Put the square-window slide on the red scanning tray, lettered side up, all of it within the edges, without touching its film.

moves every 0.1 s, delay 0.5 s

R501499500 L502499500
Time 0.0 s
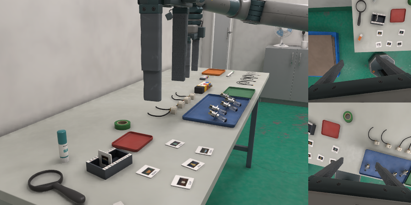C517 R533549508500600500534500594128e603492556 L505527364500600500534500594128e567447307

hold
L501501501
Re499503499 L501503501e497505503
Re499504498 L501506501e497508503
Re499506498 L502508500e498511503
Re499507497 L502510500e498512503
R502498500e498508497 L502513500e498514503
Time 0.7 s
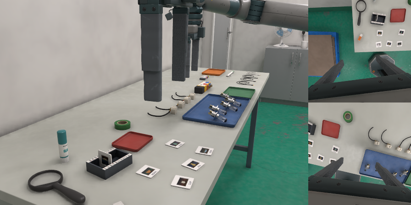C517 R533549508500600500534500594128e603492556 L505527364500600500534500594128e567447307

Re498509497 L501515501e497517503
Re498510496 L501517501e497519503
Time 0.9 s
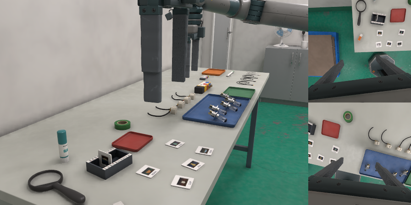C517 R533549508500600500534500594128e603492556 L505528364500600500534500594128e567448307

Re498510496 L501519501e497522503
Re498511495 L501521500e498523503
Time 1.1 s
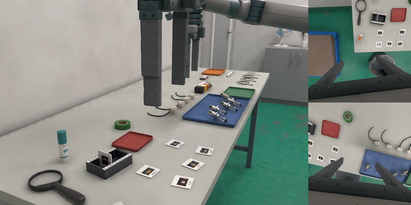C517 R533549508500600500534500594128e603493555 L505530364500600500534500594128e567450307

Re498512495 L502523500e498525503
R501498501e498513494 L502524500e498526502
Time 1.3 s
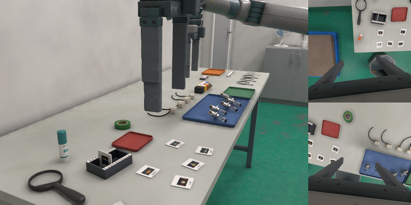C517 R533549508500600500534500594128e603494555 L505532364500600500534500594128e567453307

Re498513494 L502525501e497527502
Re498513494 L501525501e497527502
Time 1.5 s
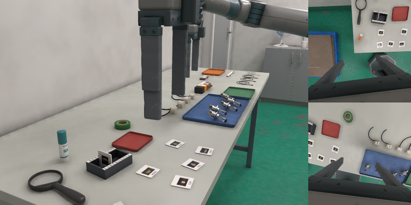C517 R533549508500600500534500594128e603496555 L505536364500600500534500594128e567457307

Re498513494 L501526501e497526503
Re498513493 L501527500e497526503
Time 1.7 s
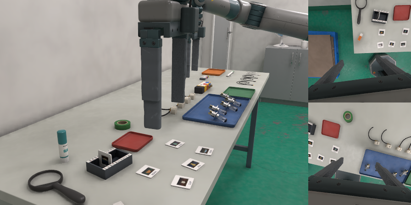C517 R533549508500600500534500594128e603498554 L505540364500600500534500594128e567461307

Re498513493 L501527500e497527502
Re498513493 L502527500e497527502
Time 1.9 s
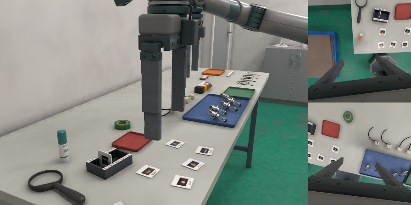C517 R533549508500600500534500594128e603500553 L505544364500600500534500594128e567465307

Re498513493 L502527500e497527502
Re498513492 L502526500e497526502
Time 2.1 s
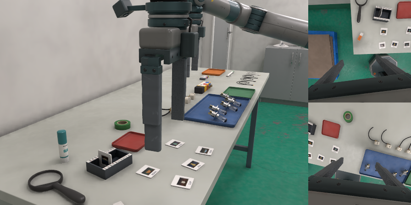C517 R533549508500600500534500594128e603502552 L505549364500600500534500594128e567470307

Re498512492 L501524501e497526503
Re498513491 L501523501e498525503
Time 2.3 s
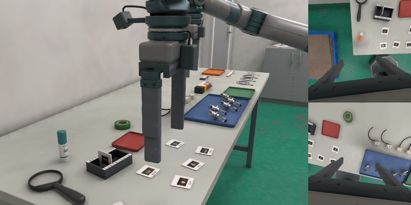C517 R533549508500600500534500594128e603504551 L505554364500600500534500594128e567475307

Re498513491 L501522501e498526503
R501500500e498513491 L501521500e499525503
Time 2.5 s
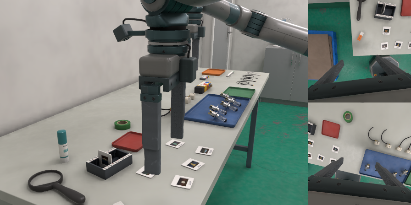C517 R533549508500600500534500594128e603506550 L505560364500600500534500594128e567479307

Re498513491 L501519500e499524502
Re498511491 L501517500e499521502
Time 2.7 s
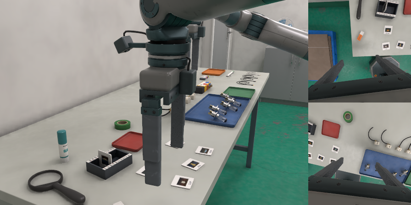C517 R533549508500600500534500594128e603508549 L505563364500600500534500594128e567484307

Re498510493 L502515501e498518502
Re498508494 L501513501e498515502
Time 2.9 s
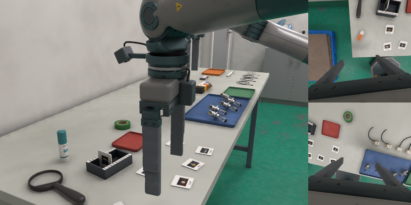C517 R533549508500600500534500594128e603510548 L505568364500600500534500594128e567488307

R502500501e498507495 L501511501e498512502
Re499506496 L501508500e498510502
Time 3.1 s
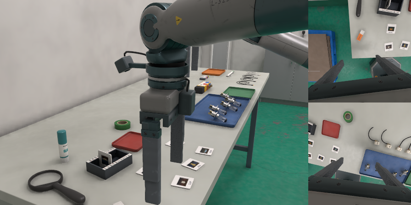C517 R533549508500600500534500594128e603512546 L505573364500600500534500594128e567492307

L501506500e498507502
Le498505502
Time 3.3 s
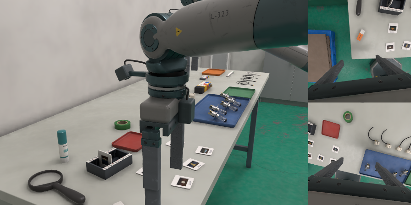C517 R533549508500600500534500594128e602514545 L505575364500600500534500594128e567496307

hold
hold
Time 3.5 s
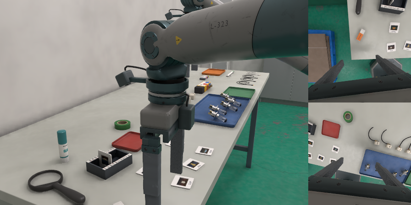C517 R533549508500600500534500594128e602515544 L505577364500600500534500594128e567498307

hold
L497497512501501503460
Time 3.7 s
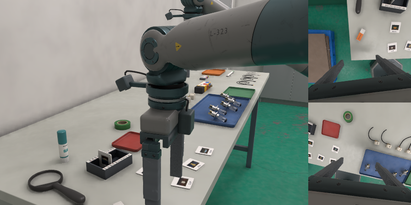C517 R533549508500600500534500594128e602516544 L505579364500600500534500594128e567499307

L491495524503502507460
L485493537506504511460
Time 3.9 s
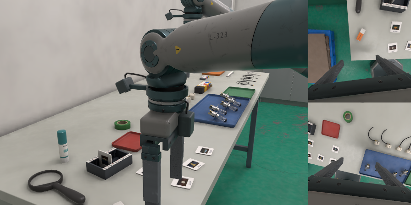C517 R533549508500600500534500594128e602516544 L505579364500600500534500594128e567500307

L481492544508506514460
L480493546509507517460
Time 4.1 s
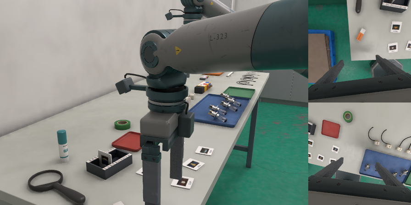C517 R533549508500600500534500594128e602516544 L505579364500600500534500594128e567500307

L480493546510507518479
L480494545510507519500
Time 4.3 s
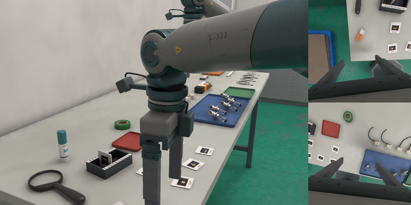C517 R533549508500600500534500594128e602516544 L503579367497600502535499594092e567499308

L479495544511508519500
L478497544511508520500
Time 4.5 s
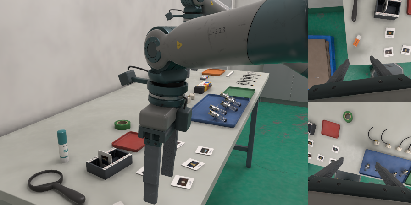C517 R533549508500600500534500594128e602516544 L500578375490599506538498593053e566498310

L477499543511508520500
L476501545511507520500
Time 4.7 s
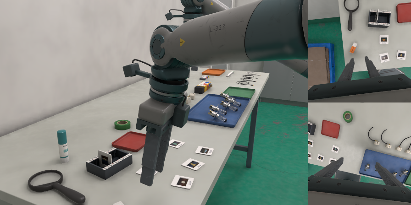C517 R533549508500600500534500594128e602516544 L496577382480597512542498591032e566498311

L474504545510507519500
L474509544509507517500
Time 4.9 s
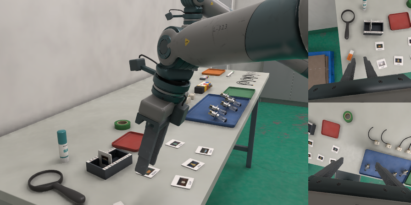C517 R533549508500600500534500594128e602516544 L491576392467592520547497588032e565497312

L474513540508507515500e477514519
L478515531506505511500
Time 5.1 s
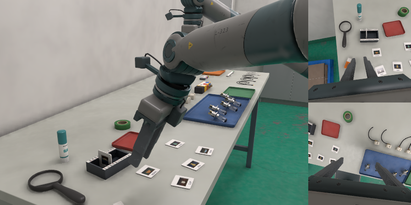C517 R533549508500600500534500594128e602516544 L487576399458586528551498586032e564498313

L483515521
L490509511502501503500
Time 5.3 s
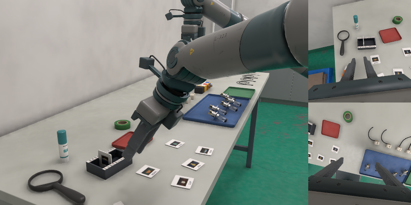C517 R533549508500600500534500594128e602516544 L482577407450580534555499584032e562498316

L496504505
hold
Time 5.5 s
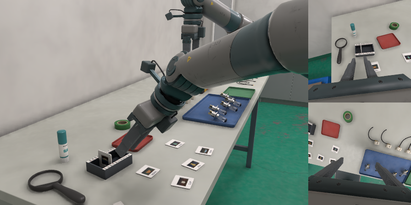C517 R533549508500600500534500594128e602516544 L479579413446575538558500582032e559499319

hold
R501499500
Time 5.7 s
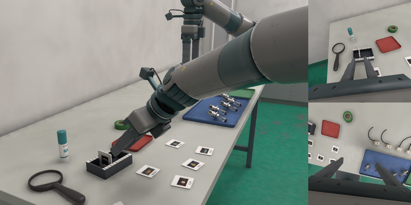C517 R533549508500600500534500594128e602516544 L475582417444572541559500581032e555502322

hold
hold
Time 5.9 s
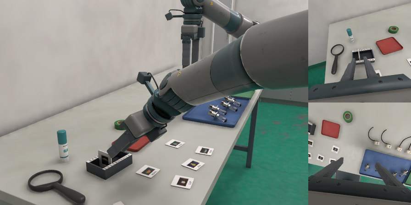C517 R533549508500600500534500594128e602516544 L474583418443571542559500580032e554503323

hold
L502498500
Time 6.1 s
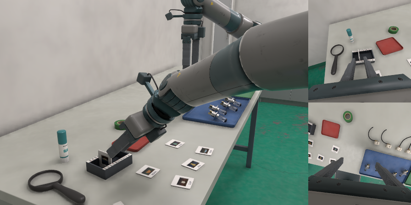C517 R533549508500600500534500594128e602516544 L474583418443571542560500580032e554503323

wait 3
L496504503
L491509506
L489512508
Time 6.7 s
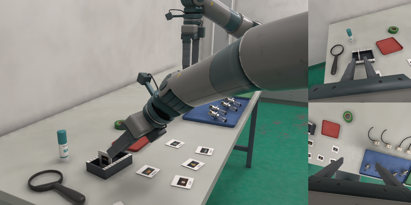C517 R533549508500600500534500594128e602516544 L474583418443571542560500580032e554503323

L490512507
L492509505
L495506504
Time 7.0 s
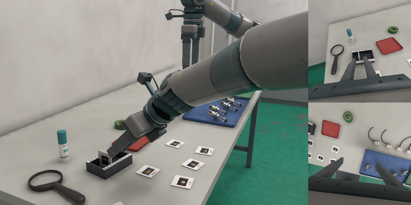C517 R533549508500600500534500594128e602516544 L474583418443571542560500580032e554503323

L497503503
hold
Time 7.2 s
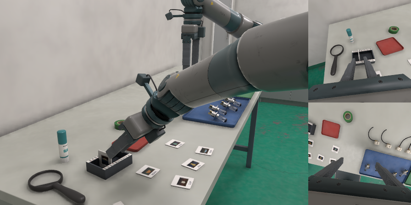C517 R533549508500600500534500594128e602516544 L472585419443571542560500580032e552504325

hold
hold
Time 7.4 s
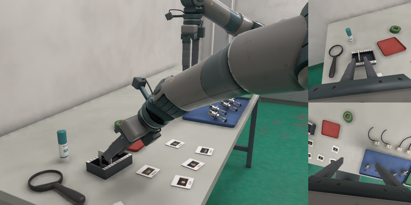C517 R533549508500600500534500594128e602516544 L470587421443571542560500580032e551505327

L502499500500500500468
hold
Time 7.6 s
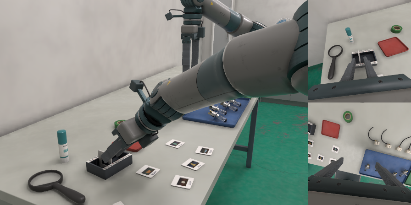C517 R533549508500600500534500594128e602516544 L469588421443571542560500580032e550506327

hold
L501499500
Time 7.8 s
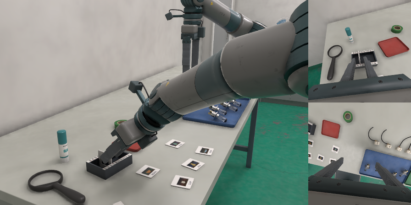C517 R533549508500600500534500594128e602516544 L469588421443571542560500580032e550506328

hold
hold
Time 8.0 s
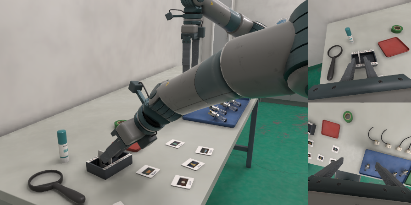C517 R533549508500600500534500594128e602516544 L469588421443571542560500580023e550506328

L501494500
L501488500
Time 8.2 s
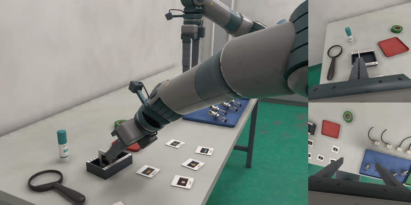C517 R533549508500600500534500594128e602516544 L469588421443571542560500580002e550506328

L501479500e503498497
L502472502501499500500e502502494
L505472510504497496500e500502498
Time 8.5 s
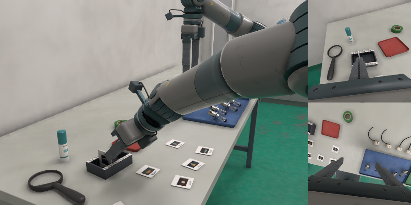C517 R533549508500600500534500594128e602516544 L469588421443571542560500580002e550506328

L508475520508495492500
L510482528512494488500
